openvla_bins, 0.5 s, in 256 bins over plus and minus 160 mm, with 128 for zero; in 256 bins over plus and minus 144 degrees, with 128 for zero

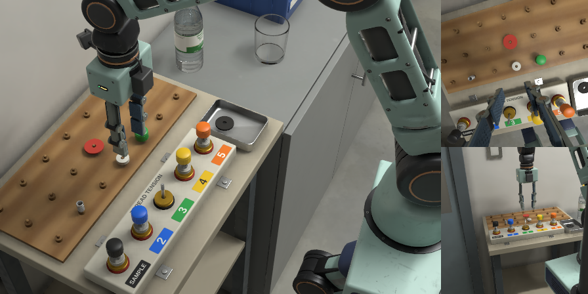R -159 -22 1127, -2 65 76, 47 -66 58, 44. Camera 961, 1 -65 -76

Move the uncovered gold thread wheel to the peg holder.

173 185 107 128 128 128 82
